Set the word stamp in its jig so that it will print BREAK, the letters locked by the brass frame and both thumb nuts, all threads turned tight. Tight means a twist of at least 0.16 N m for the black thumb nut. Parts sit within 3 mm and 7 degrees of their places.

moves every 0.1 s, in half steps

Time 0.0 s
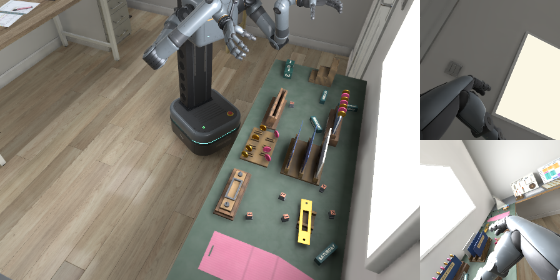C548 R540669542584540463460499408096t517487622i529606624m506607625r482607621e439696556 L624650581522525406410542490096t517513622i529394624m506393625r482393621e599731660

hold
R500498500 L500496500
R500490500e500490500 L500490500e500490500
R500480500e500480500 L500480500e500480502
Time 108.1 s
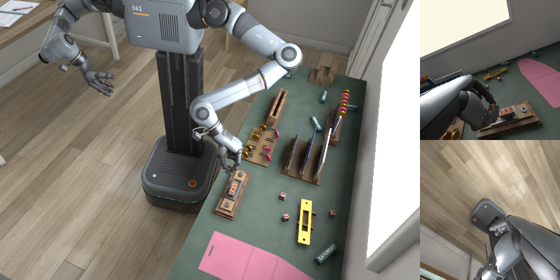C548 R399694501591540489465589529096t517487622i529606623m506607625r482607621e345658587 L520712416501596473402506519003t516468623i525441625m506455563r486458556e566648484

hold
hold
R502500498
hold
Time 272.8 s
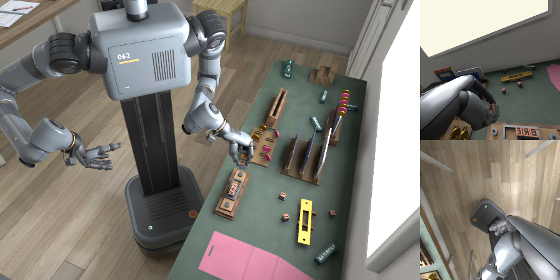C548 R423694410581540542455589504096t517487622i529606623m506607625r482607621e329658449 L531712422514594470401512490003t517468623i525440625m506455563r486458556e499693521

L496498499
hold
hold
hold
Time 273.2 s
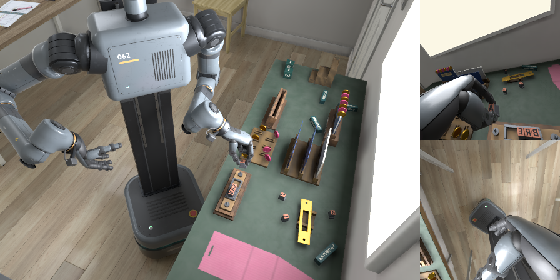C548 R422694410581540543455589503096t517487622i529606623m506607625r482607621e329658448 L530712422515594470401512490003t517468623i525440625m506455563r486458556e499693521

hold
hold
L507498511500498500500
L513496520502494500500
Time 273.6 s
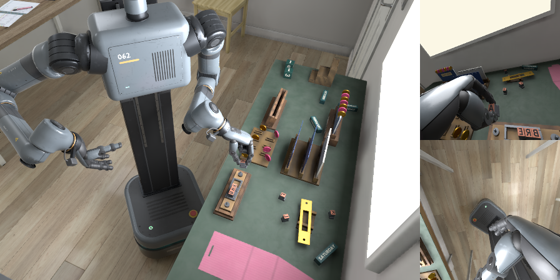C548 R422694410581540542455589504096t517487622i529606623m506607625r482607621e329658449 L531712423515594470401512490003t517468623i525440625m506455563r486458556e499693521

L516500523500492500500
L516502523500492500500
L509502514
L503500503500498498500
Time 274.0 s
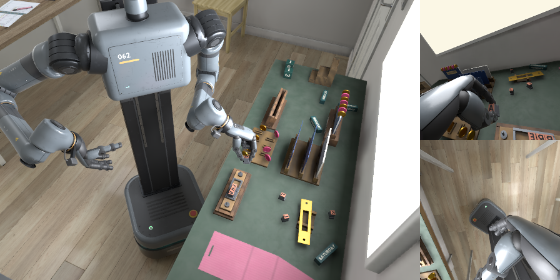C548 R422694410581540543455589503096t517487622i529606623m506607625r482607621e329658448 L534712428516594471402512485003t517468623i525440625m506455563r486458556e498691524

L500500500
hold
B500500499
B500500489
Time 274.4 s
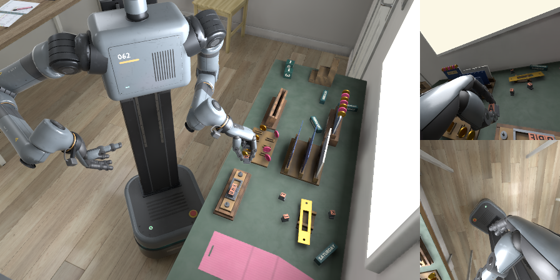C548 R422694410581540542455589504096t517487622i529606623m506607625r482607621e329658448 L534712427517594471402513485003t517468623i525440625m506455563r486458556e498691524

B500500471
R498500500 L498500498 B500500453
B500500447
B500500453
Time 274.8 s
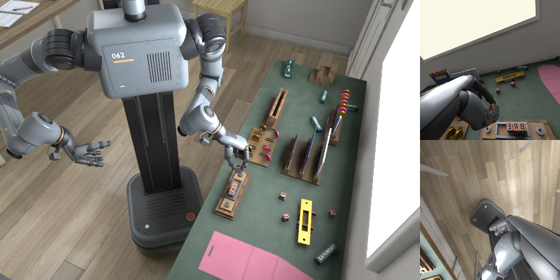C548 R412694413586540531456589510096t517487622i529606623m506607625r482607621e326658462 L525712415513594469401513498003t517468623i525440625m506455563r486458556e502691517

B500500469
B500500488
R504500499 L504500501
hold
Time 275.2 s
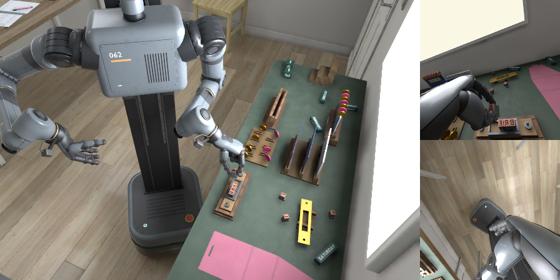C548 R409694414588540527456589511096t517487622i529606623m506607625r482607621e324658469 L522712412512594469401513502003t517468623i525440625m506455563r486458556e504691513

hold
hold
hold
hold
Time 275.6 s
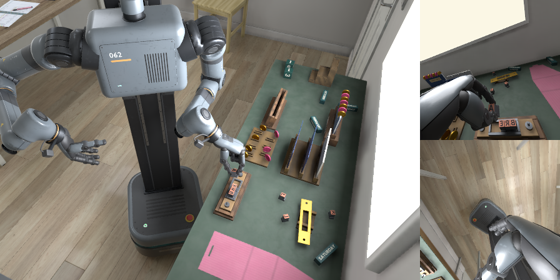C548 R410694414587540528456589511096t517487622i529606623m506607625r482607621e325658468 L522712412512594469401513502003t517468623i525440625m506455563r486458556e504691514

L492498492500504502500
L483496481500506502500
L481500478500508500500
L481504480500508500500
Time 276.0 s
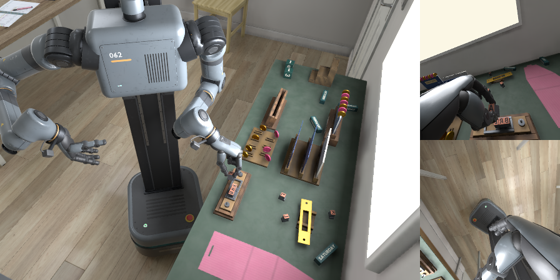C548 R410694414587540528456589511096t517487622i529606623m506607625r482607621e325658468 L519712409510594468401512507003t517468623i525440625m506455563r486458556e504693511

L489502488
hold
hold
B500500501
B500500511
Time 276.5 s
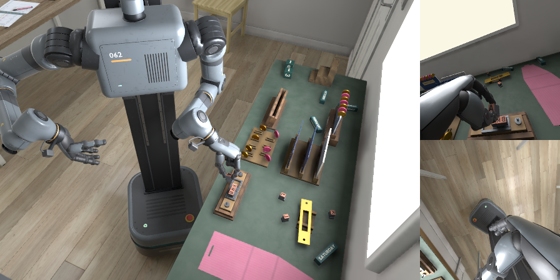C548 R410694414587540528456589511096t517487622i529606623m506607625r482607621e325658468 L518712408509594468401512508003t517468623i525440625m506455563r486458556e504693510

B500500529
R502500500 B500500547
B500500553
L502500502 B500500547
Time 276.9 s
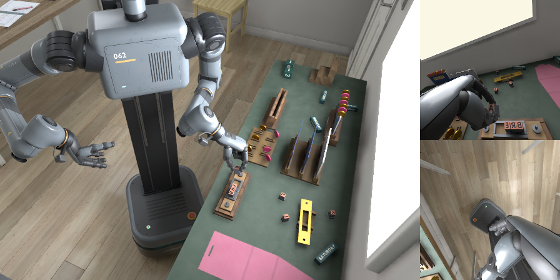C548 R418694411584540538455589506096t517487622i529606623m506607625r482607621e327658455 L527712417513594470401512496003t517468623i525440625m506455563r486458556e500693517

L500500502 B500500532
hold
L498500498
hold
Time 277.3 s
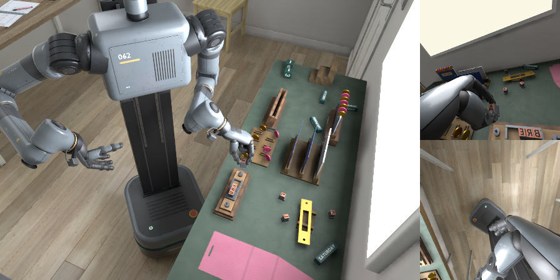C548 R423694410581540543455589503096t517487622i529606623m506607625r482607621e329658448 L531712423515594470401512490003t517468623i525440625m506455563r486458556e498693521

hold
hold
hold
hold
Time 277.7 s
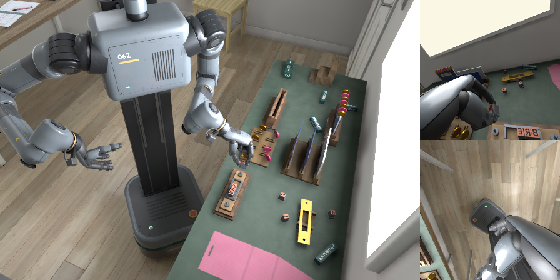C548 R422694410581540542455589504096t517487622i529606623m506607625r482607621e329658448 L530712422514594470401512490003t517468623i525440625m506455563r486458556e498693520

L507498511500498500500
L513496520500494500500
L516498523500492500500
L516502523500492498500
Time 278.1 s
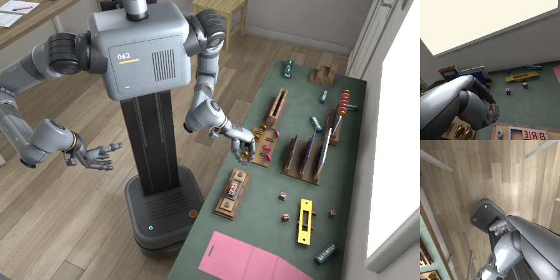C548 R422694410581540543455589504096t517487622i529606623m506607625r482607621e329658448 L532711425515594471402512487003t517468623i525440625m506455563r486458556e498692523

L509502514
hold
L500500500
hold
B500500498
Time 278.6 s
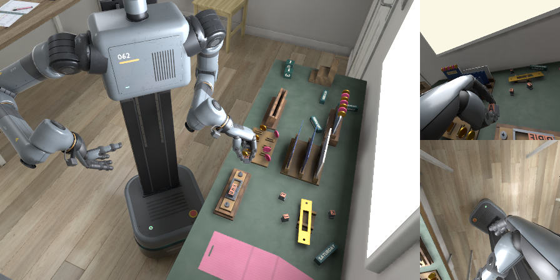C548 R422694410581540543455589504096t517487622i529606623m506607625r482607621e329658448 L534712427517594471402513485003t517468623i525440625m506455563r486458556e497691524

B500500488
B500500471
R498500500 B500500454
L498500498 B500500447
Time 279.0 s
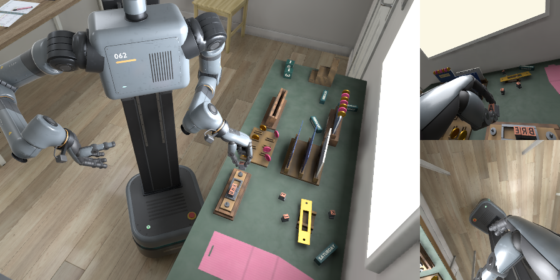C548 R415694412585540534455589508096t517487622i529606623m506607625r482607621e327658457 L528712419514594469401513494003t517468623i525440625m506455563r486458556e500691520

B500500453
B500500468
hold
R504500499 L502500502
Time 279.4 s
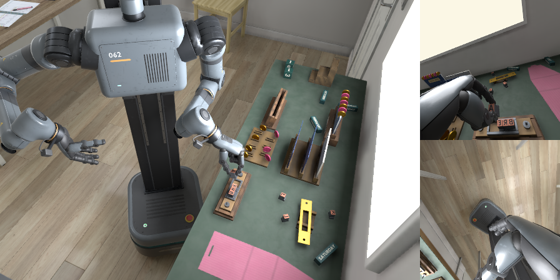C548 R409694415588540527456589512096t517487622i529606623m506607625r482607621e324658469 L522712412511594468401513503003t517468623i525440625m506455563r486458556e504692513

L502500502
hold
hold
hold
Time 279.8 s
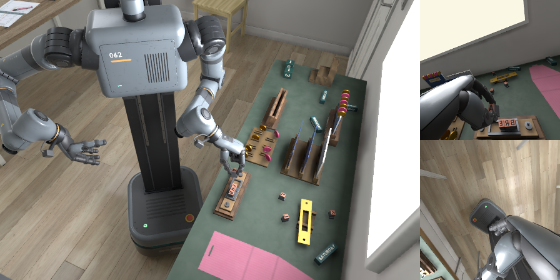C548 R410694414587540528456589511096t517487622i529606623m506607625r482607621e325658468 L522712412512594468401513502003t517468623i525440625m506455563r486458556e503691514

hold
L500500498
L492498492500504502500
L484496483502506502500
L481498478500508500500
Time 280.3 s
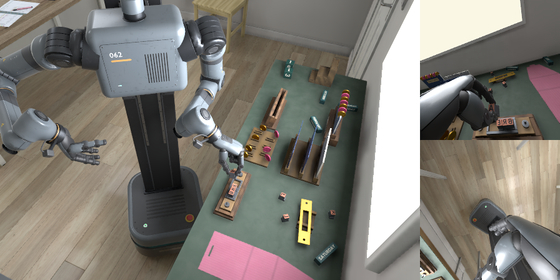C548 R410694414587540528456589511096t517487622i529606623m506607625r482607621e325658468 L521711410510594469401512504003t517468623i525440625m506455563r486458556e503692512

L481504480500508500500
L489504488
hold
L500500500498500500500
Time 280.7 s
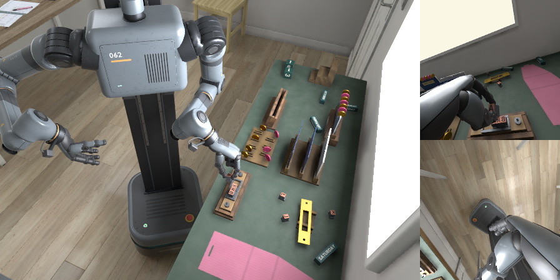C548 R410694414587540528456589511096t517487622i529606623m506607625r482607621e325658468 L518712407509594469401512508003t517468623i525440625m506455563r486458556e503693510

hold
hold
B500500502
B500500512
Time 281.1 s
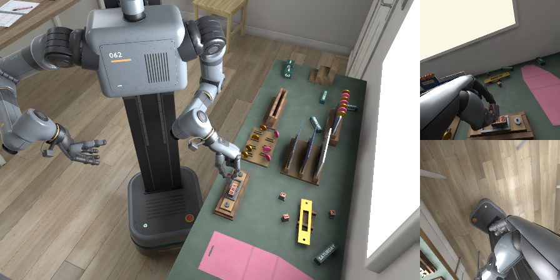C548 R410694414587540528456589511096t517487622i529606623m506607625r482607621e325658468 L518712408509594468401512508003t517468623i525440625m506455563r486458556e503693510

B500500529
R502500500 L502500502 B500500546
B500500553
L502500502 B500500548
